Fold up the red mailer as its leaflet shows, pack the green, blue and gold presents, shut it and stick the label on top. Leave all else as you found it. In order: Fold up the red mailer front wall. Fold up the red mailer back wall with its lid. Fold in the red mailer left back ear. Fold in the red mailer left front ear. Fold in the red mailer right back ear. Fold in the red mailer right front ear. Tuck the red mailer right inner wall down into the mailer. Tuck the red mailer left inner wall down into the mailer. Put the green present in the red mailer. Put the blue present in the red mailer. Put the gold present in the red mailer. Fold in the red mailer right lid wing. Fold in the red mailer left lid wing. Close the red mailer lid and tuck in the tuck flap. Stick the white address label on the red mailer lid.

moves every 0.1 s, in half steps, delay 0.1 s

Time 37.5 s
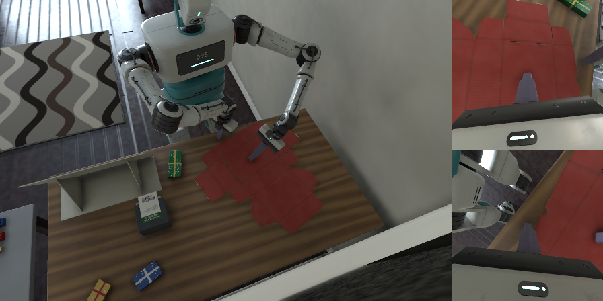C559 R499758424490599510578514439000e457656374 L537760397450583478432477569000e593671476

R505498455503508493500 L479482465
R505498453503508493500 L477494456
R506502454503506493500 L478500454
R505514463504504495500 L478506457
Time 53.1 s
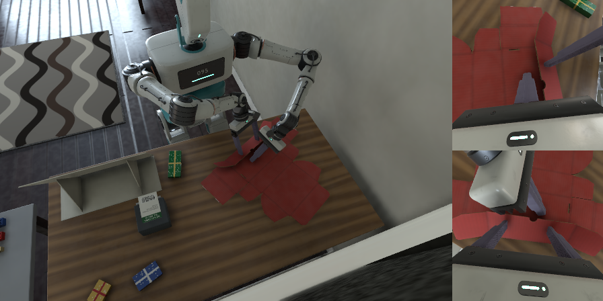C559 R536755411528592472430500429110e469660383 L538761395451583474431480569000e597680478

hold
R503502500500500500500 L510478500502498494500
L523458500504496488500
L550454489504494483500
L579468479506494477500
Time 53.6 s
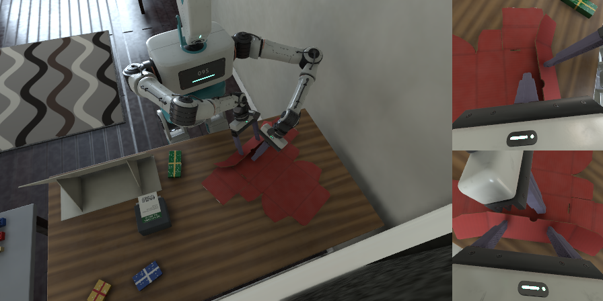C559 R536755411529592472430500429110e469659383 L541756395454585474429482568000e598677479

L598480471507494475500e496468486
L599486470507492475500e494472479
L599488470506492474500e492476475
L599488470506492474500e490478474
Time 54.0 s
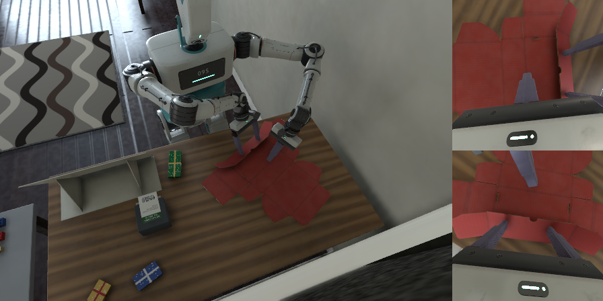C559 R536755411529592472430500429110e469659383 L560750390471593477423492563000e597670477

L601490471505492475500e490484474
L601488471505492475500e488484470
L602490469506492474500
L600488468506492474500
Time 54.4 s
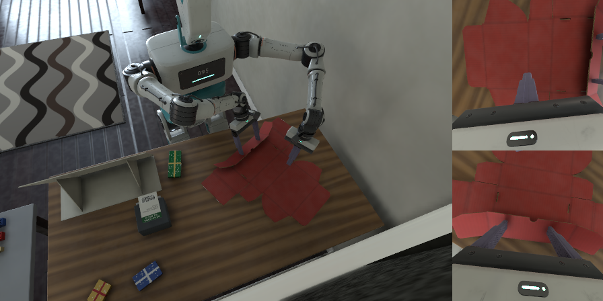C559 R536755411529592472430500429110e469659383 L583748385490598480419504559000e595666471

L600488468506494474500
L599488470506494474500
L599490470506492474500
L594490470506492477500
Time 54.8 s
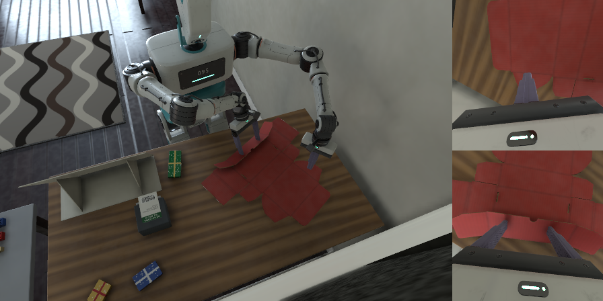C559 R536755411529592472430500429110e469659383 L605745378510598486418516555000e591665462

L558494483503496484500
Le495494491
L503502500
L500502497500500500500
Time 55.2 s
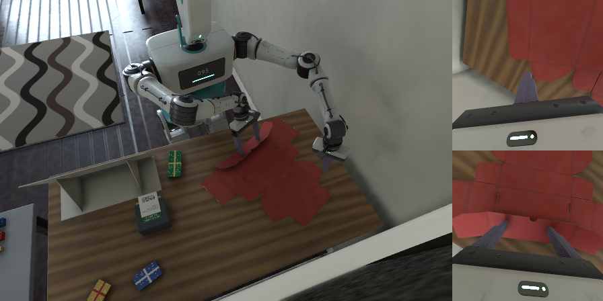C559 R536755411529592472430500429110e469659383 L618743375521597489418524553000e587666455

hold
hold
hold
hold
hold
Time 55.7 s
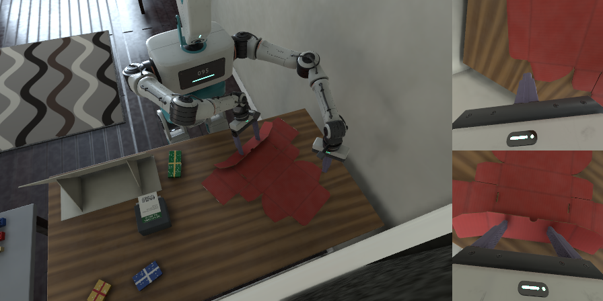C559 R536755411529592472430500429110e469659383 L618743375521597489418524553000e587665454

L501504498
hold
hold
hold
R497508500 L511534486
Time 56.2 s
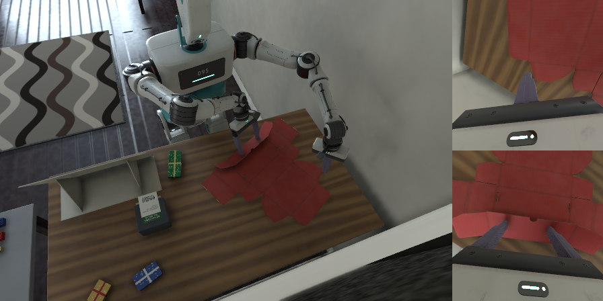C559 R536755411529592472430500429110e469659383 L618743375521597489418524553000e587666454

R497510500 L521568474501500498500
R498514499 L520578475
R497514500 L514566483
L508550491
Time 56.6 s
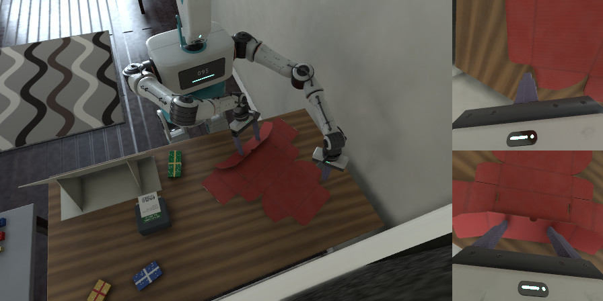C559 R536755411529591471430500429110e469660383 L621756371522597490418523553000e582674447

L503538497
L497520503
L492506507
L488506511
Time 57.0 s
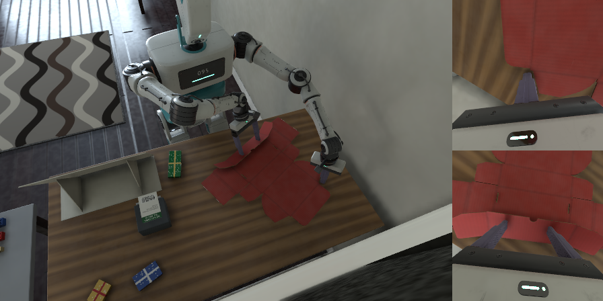C559 R536755411529591471430500429110e469660383 L622762370522597489419525553000e581679445

L488506511
L492504509500502503500
L495500506497502507500e513490513
L496494505493502512500
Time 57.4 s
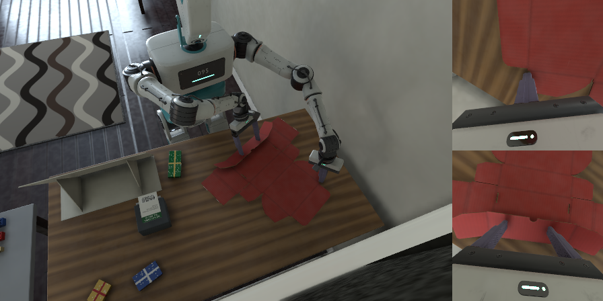C559 R536755411529591471430500429110e469660383 L620762371522597488419525553000e583678448

L497488503489502517500
L495484503482504522500
L495480503478504524500
L493476505479502526500
